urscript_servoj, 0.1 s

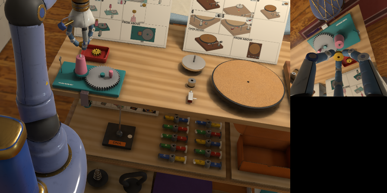R joints -32 9 -39 102 6 73 -39, 426 -22 169, 0 0 -100, 86 50 0, 23, tips 0 -20 146, 17 9 146, -17 10 146. Torso joints 446. Base. Camera -631 -345 966, 72 5 -69, 14 -99 8
servoj([-0.5559, 0.1513, -0.6813, 1.7758, 0.0992, 1.2734, -0.6777])
rq_move(214)
set_thumb([0.000, -0.020, 0.146])
set_index([0.017, 0.009, 0.146])
set_middle([-0.017, 0.010, 0.146])
set_torso([0.446])
set_base([0.000, 0.000, 0.0000])

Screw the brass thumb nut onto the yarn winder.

servoj([-0.5691, 0.1376, -0.6724, 1.8153, 0.0937, 1.2514, -0.6589])
rq_move(241)
set_thumb([0.000, -0.012, 0.143])
set_index([0.007, 0.004, 0.142])
set_middle([-0.007, 0.004, 0.141])
